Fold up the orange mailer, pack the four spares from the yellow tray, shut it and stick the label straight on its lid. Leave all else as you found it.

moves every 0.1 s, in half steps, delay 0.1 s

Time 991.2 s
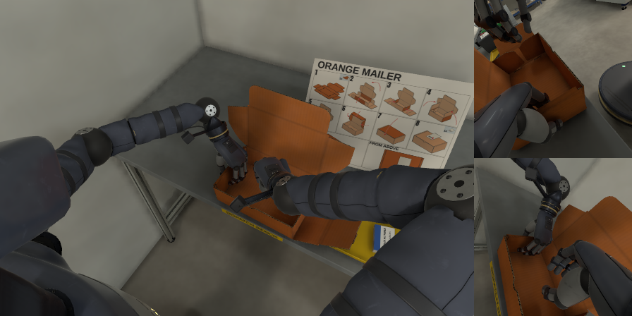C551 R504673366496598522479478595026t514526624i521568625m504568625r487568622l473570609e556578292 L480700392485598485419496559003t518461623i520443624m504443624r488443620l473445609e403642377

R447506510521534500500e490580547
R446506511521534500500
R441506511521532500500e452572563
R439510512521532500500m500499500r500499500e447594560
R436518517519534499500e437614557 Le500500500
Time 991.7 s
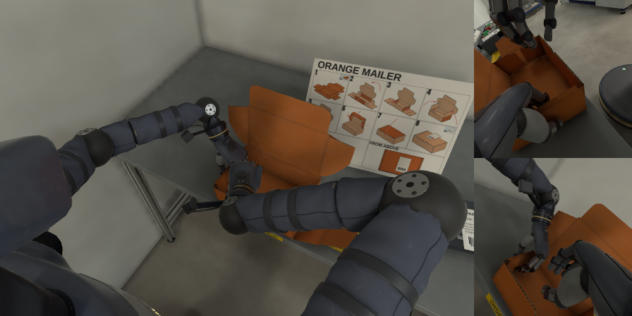C551 R490674369505592538508461592026t514526624i521568625m504568625r488568622l473570609e551597305 L480700392485598484420498559003t518461623i521442624m505443625r488443620l473445609e404642377

R436526524516532500500t501501500i500499500l500499500
R440534526513524498500t501506499i500496499m500499499r500499500
R455532523508514498500t501501500i500499500m500499500e440558526
R477520513t500504499i500498499m500498499e472534510
Rt500498501i500501501m500500501e493514501 Lt500471485i499518492
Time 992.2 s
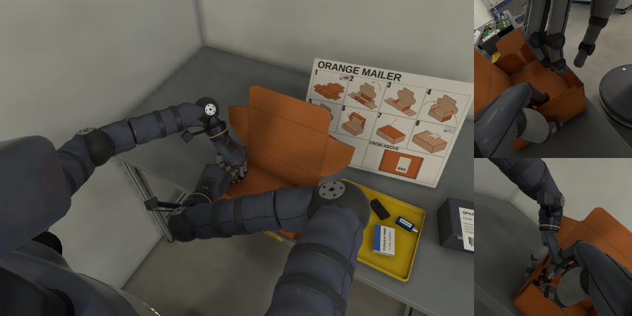C551 R474680375517587547528450582021t515529624i521565625m504566625r488567622l473569609e533620317 L480700392486598484420498559003t518460623i521442624m505443625r488443620l473445609e404642377

Ri500501500
R502500501
R502504501
R503514499
R505522498
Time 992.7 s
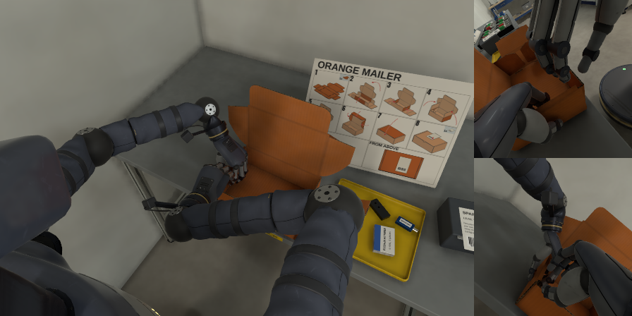C551 R474681375517586547529450582024t515527625i521566625m504566626r488567622l473569609e532622318 L480700392485598484420498559003t518461623i522442624m505443625r488443620l473445609e403641377

R508520502
R511516509500498500500e512518491
R514510517e516520488
R513508518e513520489
R510514515e503514495 L500506500500500500500
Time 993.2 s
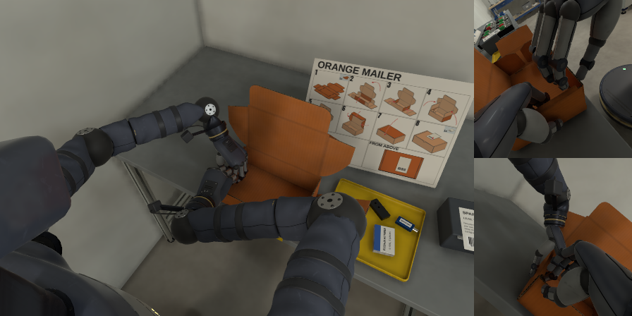C551 R476685377516586547528450582025t516527625i521566625m504566626r488567622l473569609e534626316 L480700392485598484419498559003t518461623i522443624m505443625r488443620l473445609e403642377

R507518508
Rt499502499 Lt500471486i498519491m500509495
R504508505
Rt498504499
Rt499502500i500501501m500499500r500499500
R504510505t500506499i500499500m500498499r500494500l500495500
R504516505t500508499i500498500m500497499
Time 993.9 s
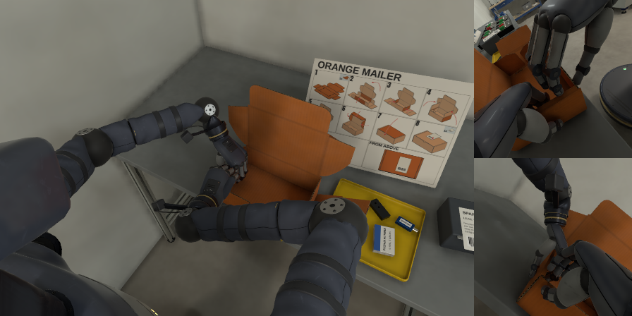C551 R477687378516586548528449582026t515525624i521567625m504566626r488567622l473569609e535628315 L480700392486598484419498559003t518461623i521443624m504443624r488443620l473445609e403642377

R504520505t500508498r500496500
R506526506
R505530507t500506499
R507536508t500505499
R507540508t500505499
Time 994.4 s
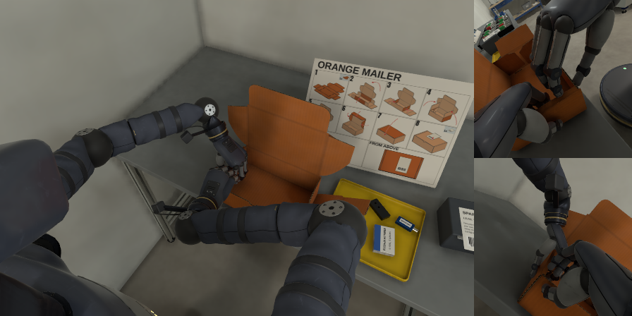C551 R476687378516585550528448581023t516528624i521569625m504563625r488561622l473564609e534629315 L480700392486598484419498559003t518461623i521443624m504443624r488443620l473445609e403642377

R508538507
R508532502
hold
R510524499
Lt504471486i498520491r500501500
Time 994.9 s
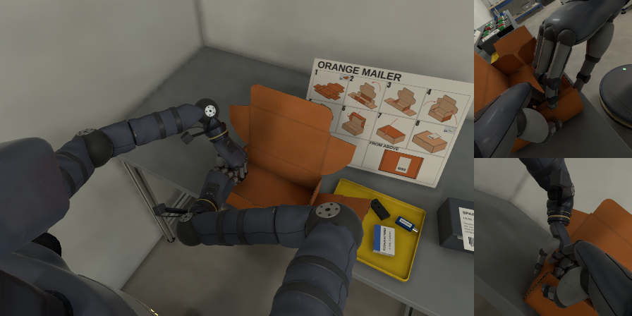C551 R476690379516585551527447580029t516529624i523583627m504563625r488561622l473564609e534631315 L480701391486598484420498559003t516461623i522442624m504443624r488443620l473445609e403642377

hold
R511526501
R509530500
R510536499
R511540501
R511542501
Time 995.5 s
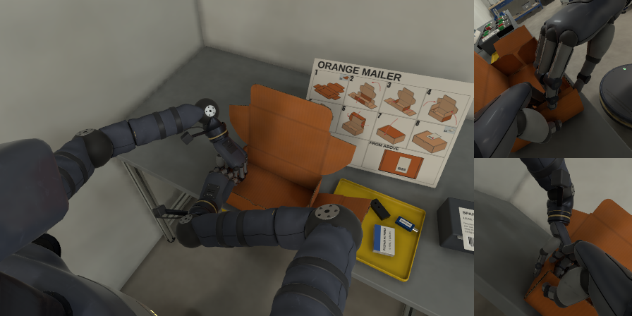C551 R476691379516584552527446580029t516530623i523585627m504563625r488561622l473564609e533632315 L480701391486598484420498559003t516461623i521442624m504443624r488443620l473445609e404642377

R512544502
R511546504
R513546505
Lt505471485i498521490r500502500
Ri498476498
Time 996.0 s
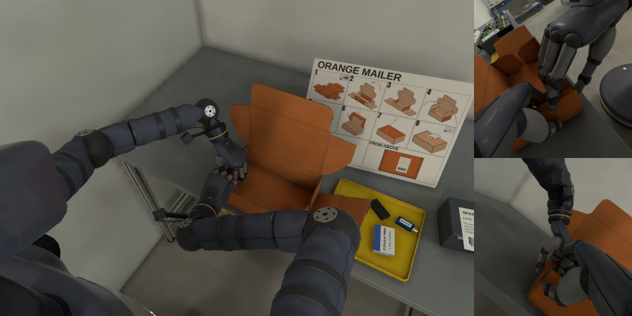C551 R476693378516584552526446580026t516532623i524583627m504563625r488561622l473564609e533634314 L480701391486598484420498559003t516460623i522442625m504443624r488443620l473445609e404642377

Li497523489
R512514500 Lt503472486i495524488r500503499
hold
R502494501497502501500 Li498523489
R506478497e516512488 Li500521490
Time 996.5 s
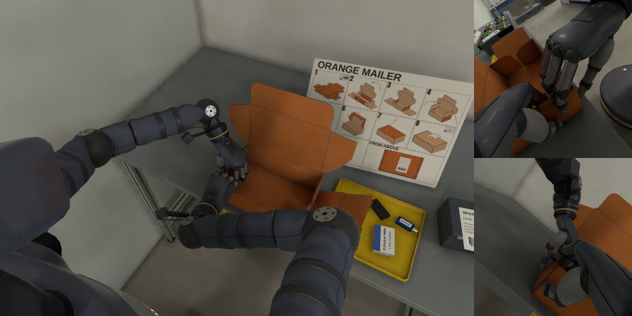C551 R476695379516586549527449582023t516531623i524576626m504563625r488561622l473564609e533634314 L480701391486598484420498559003t516460623i519442624m504443624r488444621l473445609e404642377

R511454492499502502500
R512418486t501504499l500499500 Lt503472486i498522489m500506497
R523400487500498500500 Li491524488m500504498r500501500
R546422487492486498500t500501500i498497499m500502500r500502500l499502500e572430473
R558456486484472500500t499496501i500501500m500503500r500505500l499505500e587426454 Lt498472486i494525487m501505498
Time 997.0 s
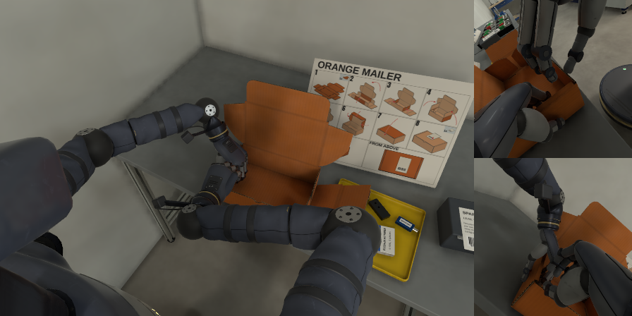C551 R481678376514588546523452585016t516533623i521565624m504563625r488562622l473563609e544626310 L480701392486598484419498559003t520460623i521441624m504444623r488446620l473445609e403642377

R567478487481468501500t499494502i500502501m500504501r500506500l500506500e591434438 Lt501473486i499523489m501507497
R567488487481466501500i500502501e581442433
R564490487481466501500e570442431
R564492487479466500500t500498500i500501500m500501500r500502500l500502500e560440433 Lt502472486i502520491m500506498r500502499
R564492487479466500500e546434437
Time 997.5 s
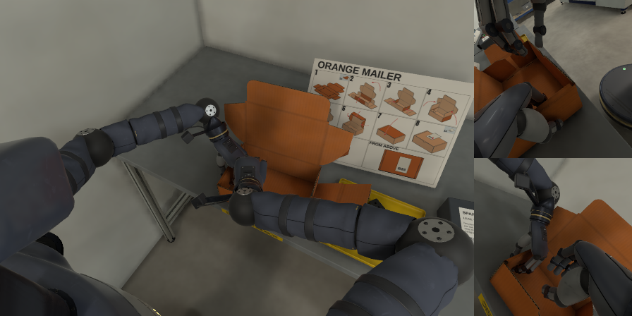C551 R496675372503594533499467594025t515527625i521567625m504567626r488567622l473569609e560613296 L480701392485598484420498559003t518461623i517442624m505444623r488446620l473445609e403642377

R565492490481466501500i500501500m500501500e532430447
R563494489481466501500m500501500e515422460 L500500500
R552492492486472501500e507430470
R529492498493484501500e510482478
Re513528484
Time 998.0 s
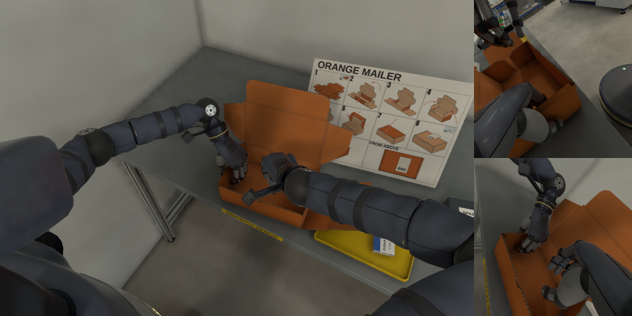C551 R511673369495598518472481594027t515526624i521568625m504568626r488569622l473571609e568595284 L480701392485598484420498559003t518461623i517442624m504444624r487447620l473445609e403642377

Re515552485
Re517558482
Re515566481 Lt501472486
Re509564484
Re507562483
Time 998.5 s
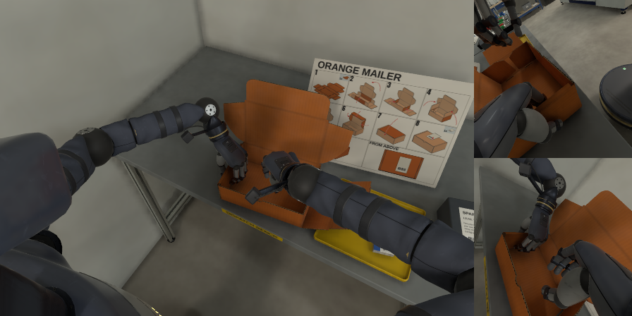C551 R511673369495598518471482594027t515526624i521568625m504568626r488569622l473571609e571607279 L480701392485598484420498559003t517461623i517442624m504444624r487447620l473445609e404641377

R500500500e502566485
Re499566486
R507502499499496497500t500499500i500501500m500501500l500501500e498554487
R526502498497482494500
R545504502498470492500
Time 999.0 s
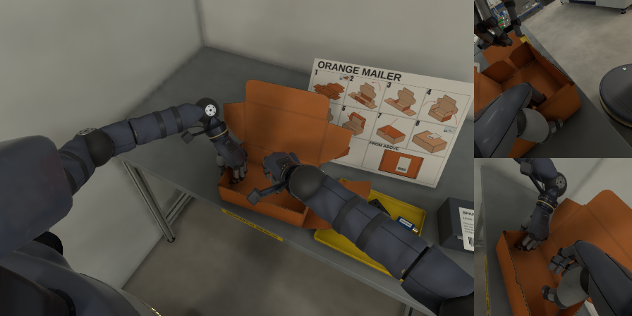C551 R512673369496599517468483593028t515525624i521568625m504569626r488569622l473571609e572623275 L480701392486598484420498559003t517461623i517442624m504444624r487447620l473445609e403642377

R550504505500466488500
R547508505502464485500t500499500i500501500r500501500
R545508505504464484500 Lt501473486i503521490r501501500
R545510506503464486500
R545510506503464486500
